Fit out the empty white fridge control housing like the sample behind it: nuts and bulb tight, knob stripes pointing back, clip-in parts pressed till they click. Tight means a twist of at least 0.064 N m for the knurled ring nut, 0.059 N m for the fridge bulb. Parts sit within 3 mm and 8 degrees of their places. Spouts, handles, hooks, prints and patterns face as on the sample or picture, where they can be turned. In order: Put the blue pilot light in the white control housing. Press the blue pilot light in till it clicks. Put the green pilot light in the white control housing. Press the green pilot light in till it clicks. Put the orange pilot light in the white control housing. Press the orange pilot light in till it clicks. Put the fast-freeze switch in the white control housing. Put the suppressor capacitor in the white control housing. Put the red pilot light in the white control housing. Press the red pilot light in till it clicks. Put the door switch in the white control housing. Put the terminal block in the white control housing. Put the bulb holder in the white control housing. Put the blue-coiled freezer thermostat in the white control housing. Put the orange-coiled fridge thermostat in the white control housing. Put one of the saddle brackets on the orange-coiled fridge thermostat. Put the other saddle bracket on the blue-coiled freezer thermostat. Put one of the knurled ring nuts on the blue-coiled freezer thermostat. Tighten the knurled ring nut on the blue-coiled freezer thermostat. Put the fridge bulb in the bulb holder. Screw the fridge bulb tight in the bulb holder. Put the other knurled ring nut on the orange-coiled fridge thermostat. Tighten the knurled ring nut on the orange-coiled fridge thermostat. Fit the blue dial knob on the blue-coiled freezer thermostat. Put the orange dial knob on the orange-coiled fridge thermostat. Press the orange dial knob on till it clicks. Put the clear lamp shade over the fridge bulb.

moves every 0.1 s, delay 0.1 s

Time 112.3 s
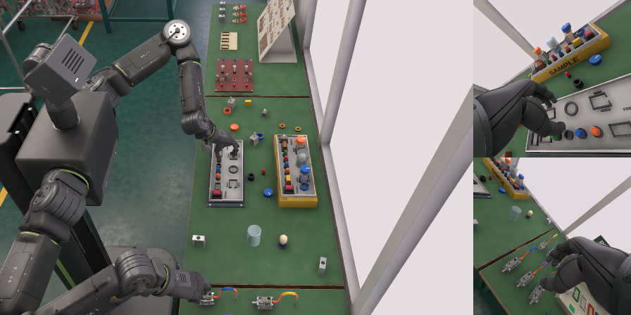C547 R477724351500600501597500525028t512519604i520559606m505560605r492534555l482533550e389699314 L494752490500600499410499457036t513485604i520436605m505436606r492466554l482467550e452671544

L513500564501472500500r500500501e480505521
L513500564501472500500
L513500564501472500500
L514500564501472500500
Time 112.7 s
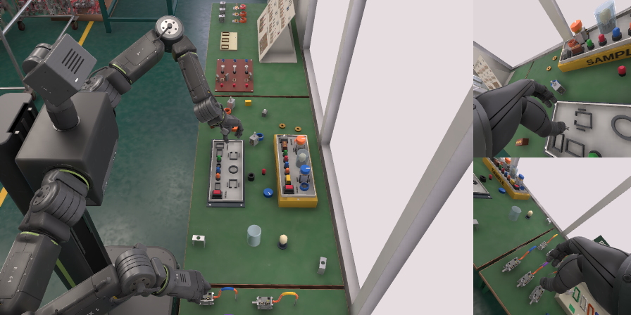C547 R477724351500600500597500525028t512519604i520559606m505560605r492534555l482533550e389699314 L499752513500600499429499430036t513485604i520436605m505436606r492466555l482467550e444673553

L514500563501472500500e490505509
L513500563501473500500e493503506
L513500563501473499500
L513500564501474499500
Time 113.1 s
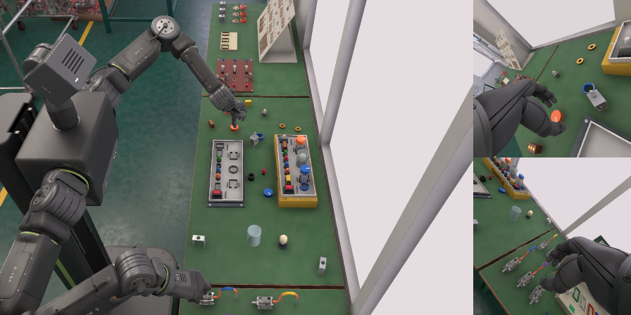C547 R477724351500600500597500525028t512519604i520559606m505560605r492534555l482533550e389699314 L504752535500600499456499410036t513485604i520436605m505436606r492466555l482467550e439675557

L513500564501475500500
L513500563501477500500
L513500562501478500500
L513503560501480500500
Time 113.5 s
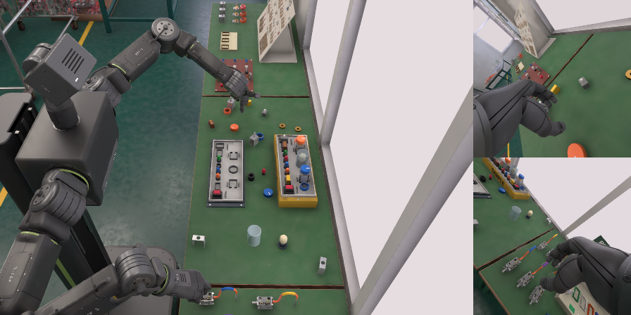C547 R477724351500600500597500525028t512519604i520559606m505560605r492534555l482533550e389699314 L509752557500600499486499401036t513485604i520436605m505436606r492466555l482467550e439678558

L512506555501483500500
L509511543501487499500
L506514529502491499500
L502511516
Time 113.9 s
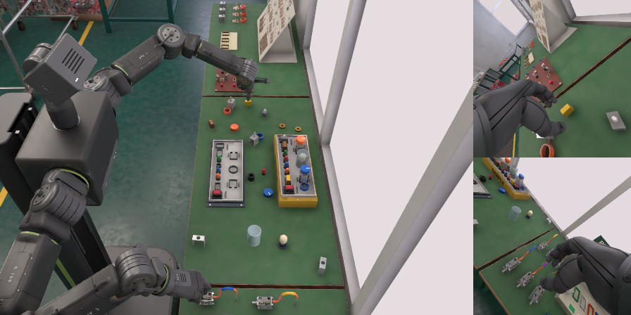C547 R477724351500600500597500525028t512519604i520559606m505560605r492534555l482533550e389699314 L513754577500600498508498400036t513485604i520436605m505436606r492466555l482467550e443683555

L500505506501498499500
hold
L499499500
hold
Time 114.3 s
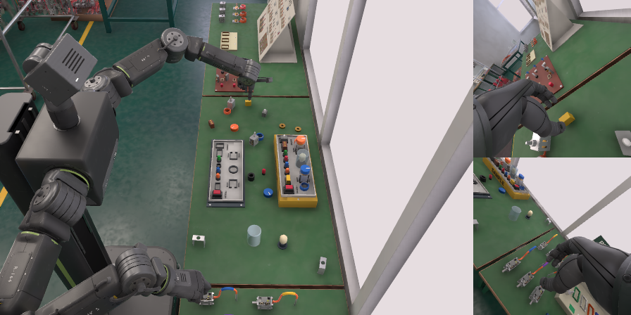C547 R477724351500600500597500525028t512519604i520559606m505560605r492534555l482533550e389699314 L514757581500600499512499401036t513485604i520436605m505436606r492466555l482467550e445685554

L500501500t500497500i500503500m500504500
L499506499500499501500i500502500m500502500
L499512497501499501500t500490498i499505499m500505498r500500499l500500499
L498517498t500497500i500503500m501503500r500501500l500500501
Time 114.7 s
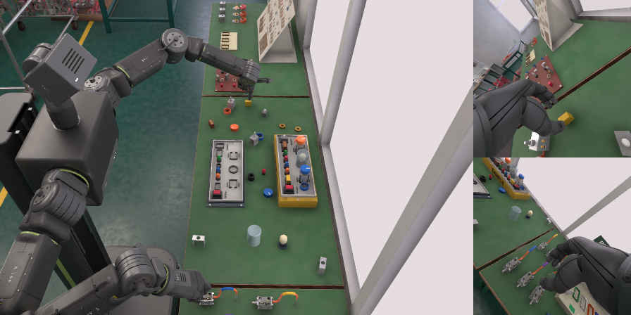C547 R477724351500600500597500525028t512519604i520559606m505560605r492534555l482533550e389699314 L514758580500600500513500401032t513483604i520438605m505438606r492466555l482467550e446685554

L499518499t500493499i500504499m500505499r500500499l500500499e508507494
L499516500t500502501i500500501m500501501r500500501l500500501
L499511500t500495499i500503499m500502499r499500500l500500499
L498506500t500503501i500500501m500499501r500500501l500500501
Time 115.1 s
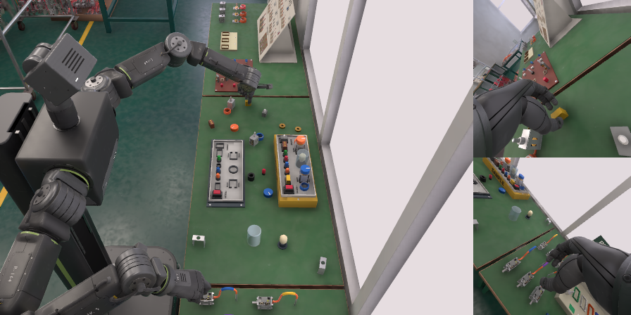C547 R477724351500600500597500525028t512519604i520559606m505560605r492534555l482533550e389699314 L514764580500600501513501401023t513478604i520441605m505442605r492466555l482467550e448688552

Lm500499500
L499500500
hold
hold
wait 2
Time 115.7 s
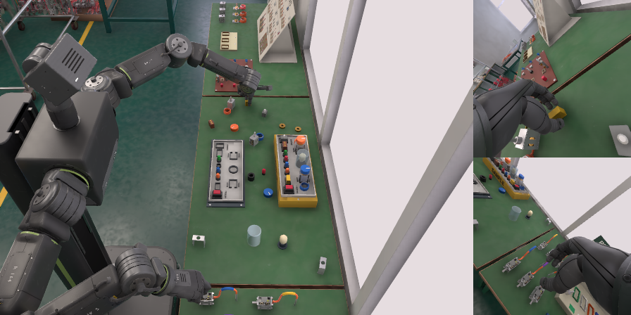C547 R477724351500600500597500525028t512519604i520559606m505560605r492534555l482533550e389699314 L514765580500600500513501401025t513480605i520442606m505441605r492466556l482467550e448689552

L498499499
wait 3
Lt500496499i500505499m500502500
Lt500494499i500507499m500505500
Lt500494500
